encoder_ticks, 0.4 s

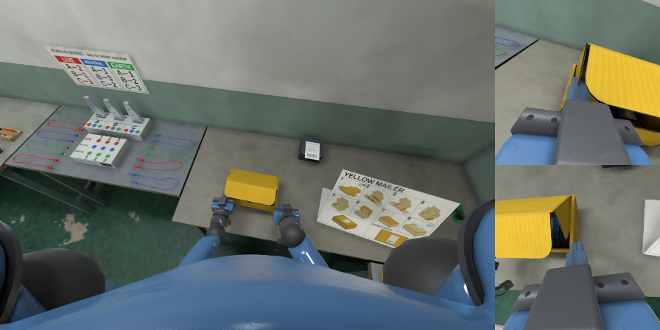R joints -25 -32 117 -26 -49 40, 367 -160 141, 68 -4 -74, -7 -100 -1, 0. L joints -28 -14 75 -135 -25 145, 476 77 109, 97 -18 -18, -17 -98 7, 2. Torso joints 833. Base. Camera 97 -1 944, 52 -2 -86, -3 -100 0
1760,1683,3379,1757,1491,2507,0,1725,1885,2903,513,1765,3700,2,833,0,0,2048

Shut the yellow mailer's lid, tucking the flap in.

2066,1786,3447,2176,1321,2024,0,1726,1884,2906,517,1776,3693,0,833,0,0,2048
